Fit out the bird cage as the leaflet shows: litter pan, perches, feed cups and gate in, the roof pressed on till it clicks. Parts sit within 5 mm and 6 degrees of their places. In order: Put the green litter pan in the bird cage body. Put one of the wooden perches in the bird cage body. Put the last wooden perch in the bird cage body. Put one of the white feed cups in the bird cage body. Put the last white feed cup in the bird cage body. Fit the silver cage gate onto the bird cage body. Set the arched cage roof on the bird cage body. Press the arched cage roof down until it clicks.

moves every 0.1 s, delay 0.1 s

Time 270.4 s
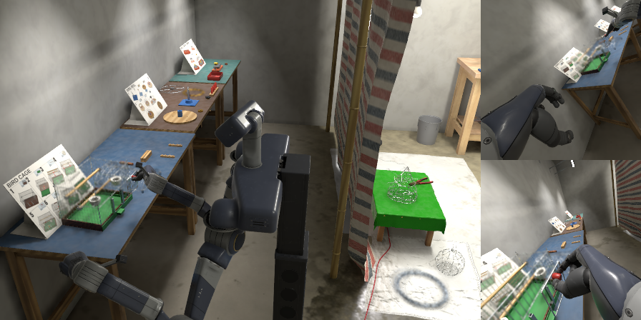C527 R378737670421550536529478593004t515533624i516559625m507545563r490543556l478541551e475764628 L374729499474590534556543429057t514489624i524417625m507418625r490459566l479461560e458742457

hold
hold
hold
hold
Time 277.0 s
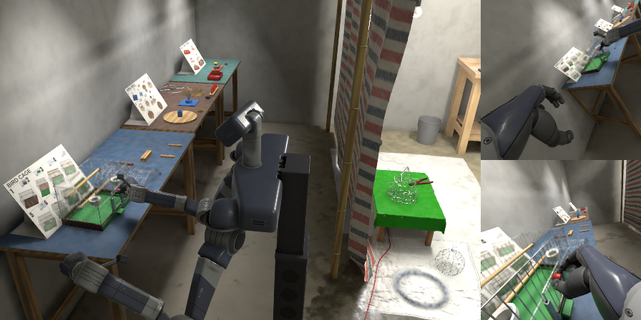C527 R355759676423556531525481595004t515533624i516559625m507545563r490543556l478541551e464757629 L374729500474591533556542429057t514489624i524417625m507418625r490459566l479461560e459742456

R502506500
R501504501t502509497
R501502501
hold
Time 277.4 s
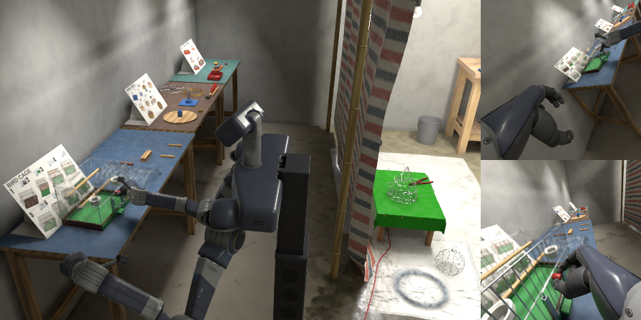C527 R355762676423556531525481595004t515533624i516559625m507545563r490543556l478541551e464758629 L374729500474591533556542429057t514489624i524417625m507418625r490459566l479461560e459742456

hold
Rt501505499i501496499
Rt499500500i500499500
Rt500498500i500501500
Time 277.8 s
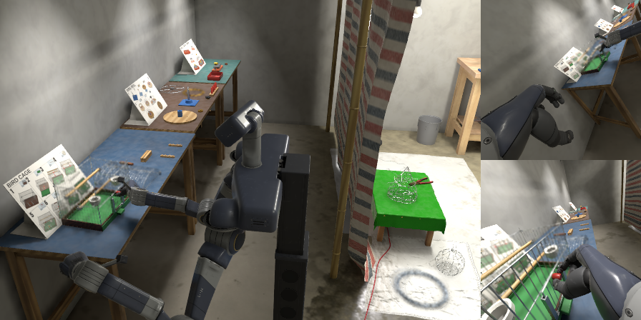C527 R355762676423556531525481595004t515533624i516559626m507545563r490543556l478541551e464758629 L374729500474591533556542429057t514489624i524417625m507418625r490459566l479461560e459742456

Rt500497500i499503500
Rt500497500i499504500
Rt500493500i499509500m500500502r500499502l500499502
Ri500508500m500498506r500496503l501497503
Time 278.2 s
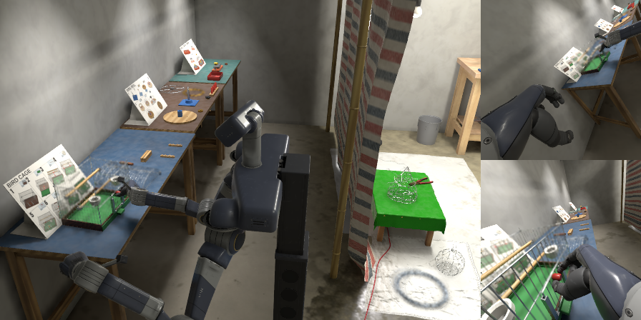C527 R355762676423556531525481595010t515529624i515563626m507545563r490543556l478541551e464758629 L374729500474591533556542429057t514489624i524417625m507418625r490459566l479461560e459742456

Rm500499504r500499505l500498505
Rt500498500m499499507r500499503
Rm499500506r500501505l500500502
R504498499m500500502l501500502
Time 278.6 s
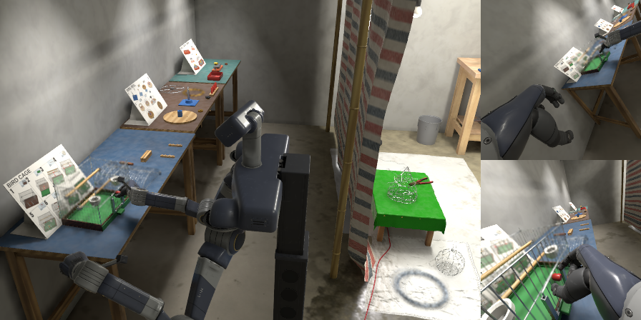C527 R355762676423556531525481595018t515524624i515570626m506544570r490541561l478539556e464758629 L374729500474591533556542429057t514489624i524417625m507418625r490459566l479461560e459742456

R509494497m500500502
R514490495m500500502r500500502l501500502e508504502
R515487495l500500502e508505502
R516485495
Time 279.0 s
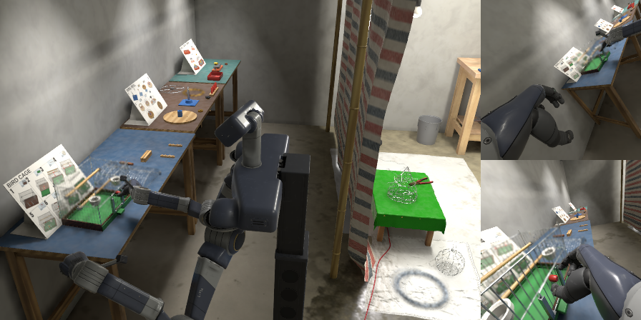C527 R359759675423555531525481595018t515524624i516570626m506543573r490541565l479539558e467759629 L374729500474591533556542429057t514489624i524417625m507418625r490459566l479461560e459742456

R517481494m500500501r500499501
R515481494
R511486496
R507492498
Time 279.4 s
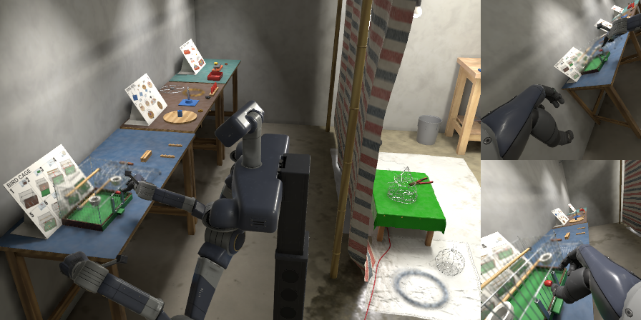C527 R366751672423555531525481595018t515524624i516570626m506543574r490540566l479539559e470761628 L374729500474591533556542429057t514489624i524417625m507418625r490459566l479461560e459742456

R504496500
hold
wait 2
Rt500496501i500505501m500500504r500500501
Rt500485502i500517501m499502519r500498512l501499504
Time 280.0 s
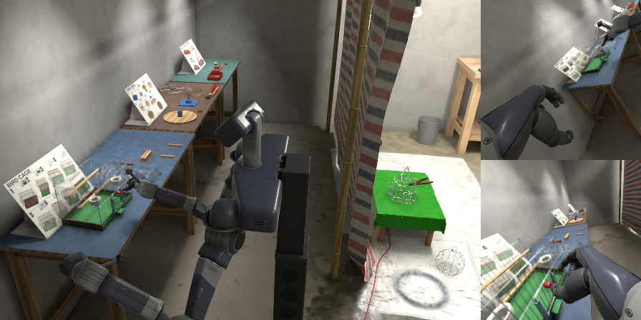C527 R367750672423556531525481595018t515524624i516570626m506543574r490540566l479539559e470762628 L374729500474591533556542429057t514489624i524417625m507418625r490459566l479461560e458742456

Rt500473501i502524501m498522542r498512541l501501526
Rt501470498i503525499m497555545r495544553l497524546
Rt501478497i502519497m499553529r496567539l492558539
Ri504510497m500536508r500549515l492560517
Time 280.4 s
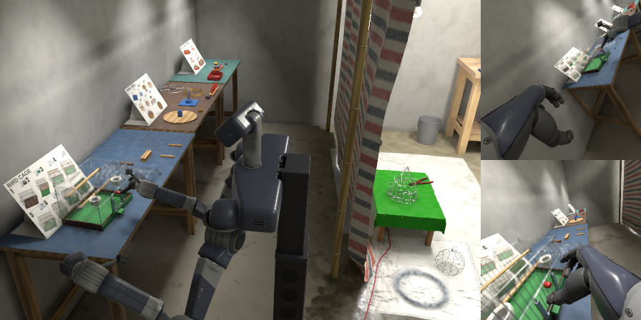C527 R367750672423556531525481595066t515499626i517596627m504565617r488551607l479540588e470762628 L374729500474591533556542429057t514489624i524417625m507418625r490459566l479461560e459742456

Rt500496499m501518500r501526500l496541497
Rr501509499l500516494
Rl501506497
R502499500t500504501i500499500m500496500r500497499l501497502
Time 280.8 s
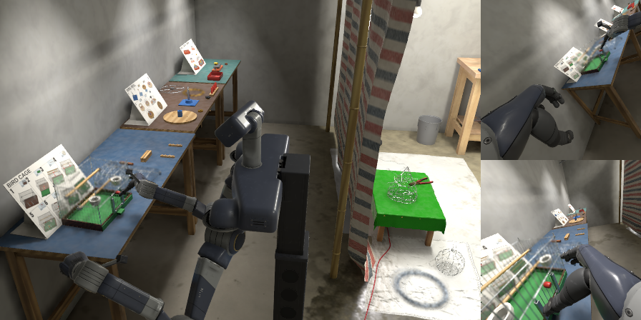C527 R367750672423556531525481595096t515488623i521602626m504605626r487604622l471602604e470762628 L374729500474591533556542429057t514489624i524417625m507418625r490459566l479461560e459742456

R503496500502497500500t500512502i500491500m500488500r500489500l500491505
R504493499503493499500t500513501r500489500
R505489498505490499500t500513500i500494498m500489499r500488500l500491504
R506486498507487499500t500510500i500493499m500489500r500489500l500488502
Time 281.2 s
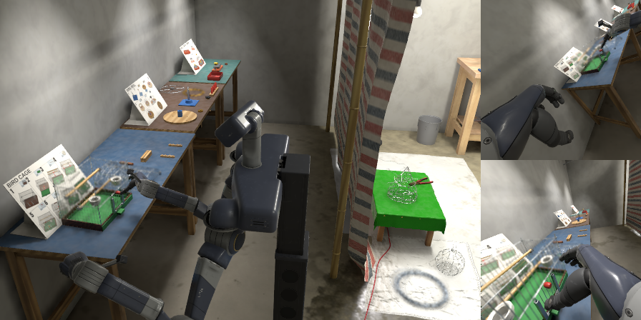C527 R367748671422555529520478596081t515498625i521593626m504596626r487596622l472595607e472763628 L374729500474591533556542429057t514489624i524417625m507418625r490459566l479461560e459742456

R507484498508485498500t500512500i500489500m500488500r500489500l500488501
R507483498508484498500t500513500i500487500m500488500r500488500l500489500
R506483497508484498500t500510500i500488500m500488500r500488500l500491500
R507483497508484498500t500509500i500490500m500489500r500490500l500496500
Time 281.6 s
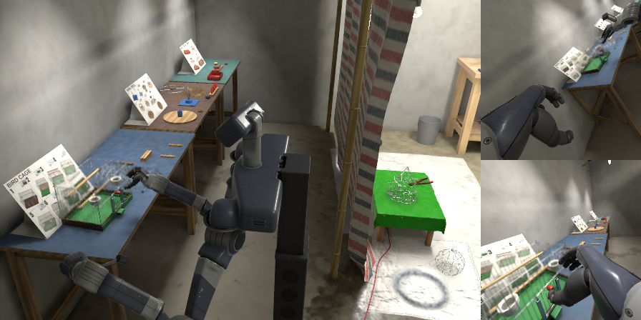C527 R370741670418555517498467594054t515512625i521581626m504582625r487582622l472580609e479765629 L374729500474591533556542429057t514489624i524417625m507418625r490459566l479461560e459742456

R507482498508484499500t500502500i500495500m500495500l500497500
R507482498508484499500t500503500i500497500m500497500
R507482497509484498500t500501500
R507482497509484498500t500506499i500496499m500498499l500499500
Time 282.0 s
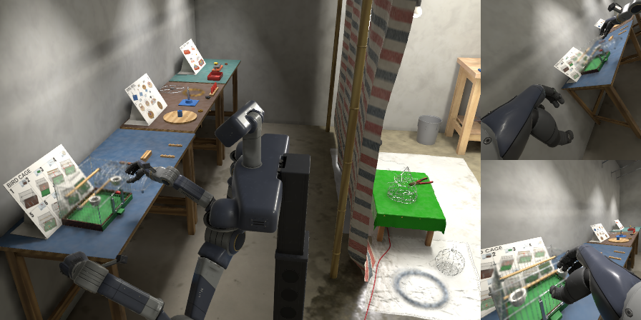C527 R372733668417556502472455585038t515520625i521572625m504572625r487572622l472575609e484766634 L374729500474591533556542429057t514489624i524417625m507418625r490459566l479461560e459742456

R506483497508484498500t500502500i500499500m500499500
R506482498508484498500e505492524
R506482498508483498500
R506482497508483498500
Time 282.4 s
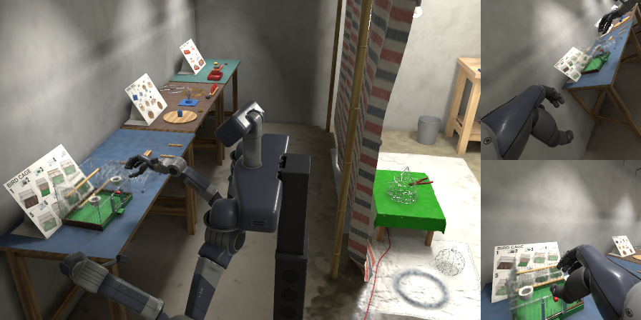C527 R374726666419559492454447571033t515522625i521571625m504571625r487572622l472574609e485764640 L374729500474591533556542429057t514489624i524417625m507418625r490459566l479461560e459742456

R506483497508484498500
R506483497508484498500
R506484497507486499500
R505487497506488499500
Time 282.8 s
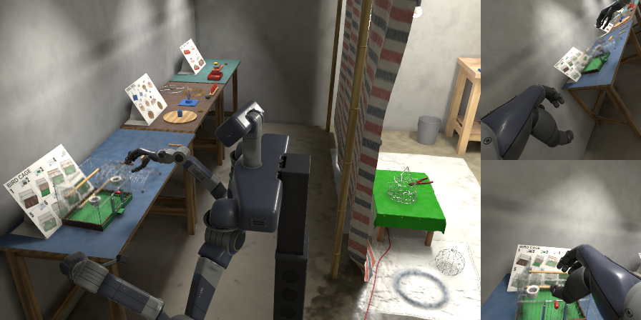C527 R377719664425563480437441550034t515522625i521571625m504571625r487572622l472574609e487758652 L374729500474591533556542429057t514489624i524417625m507418625r490459566l479461560e459742456

R504491498504492499500
R502494499502495500500
hold
hold
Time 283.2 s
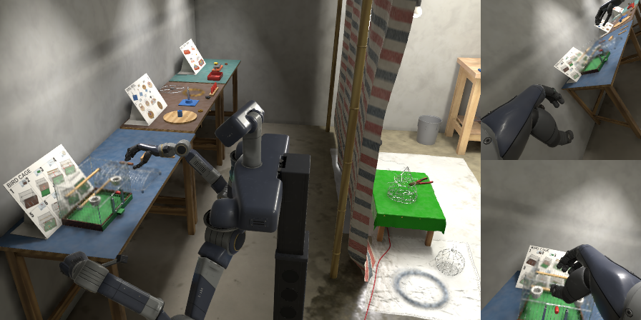C527 R378715663429565474430438537034t515522625i521571625m504571625r487572622l472574609e486754657 L374729500474591533556542429057t514489624i524417625m507418625r490459566l479461560e459742456

hold
B500498500
B501493502
B503487504
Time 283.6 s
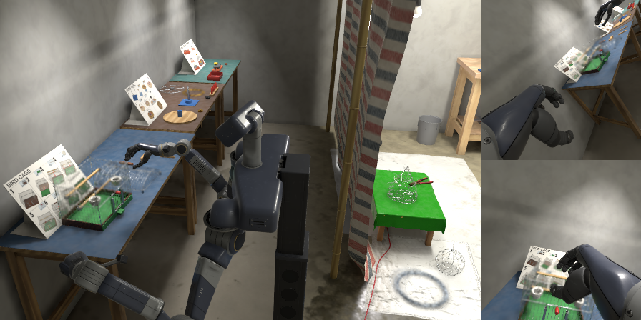C527 R378715663429565474430438536034t515522625i521571625m504571625r487572622l472574609e487754658 L374729500474591533556542429057t514489624i524417625m507418625r490459566l479461560e459742456

B505479505
B506472506
B507465508
B508459510
